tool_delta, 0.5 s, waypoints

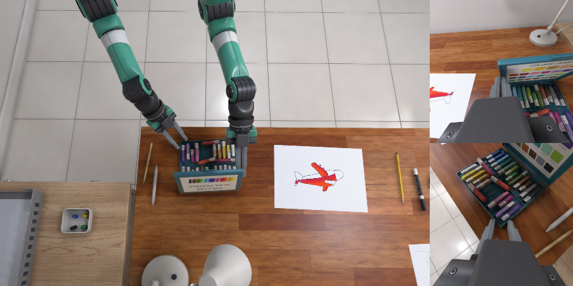R -112 930 273, 41 84 -37, -67 0 -74, 28. L 80 837 151, 4 63 -78, -100 0 -5, 3. Base. Camera 949, 0 96 28, 100 0 0

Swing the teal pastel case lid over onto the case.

R497499502500499500499 L451500478500501501510 B500500500
